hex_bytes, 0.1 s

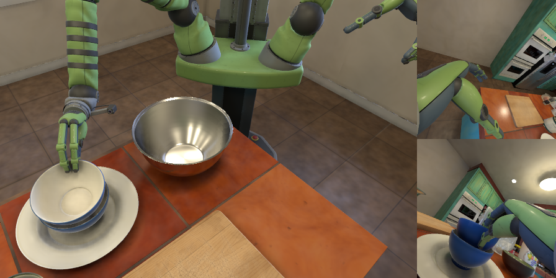R -296 527 435, 10 50 -86, 5 -86 -50, 10, tips 15 25 147, 24 49 144, 6 50 144. L 381 283 607, -62 56 -55, -70 -8 71, 118, tips 15 27 141, 23 -110 144, 6 -110 144. Camera 631, 2 70 71, 100 -3 0

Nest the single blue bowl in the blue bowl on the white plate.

800800800800800800E738077F38007FD8127F68028177FA800800800800800800000800800800800800800800800800
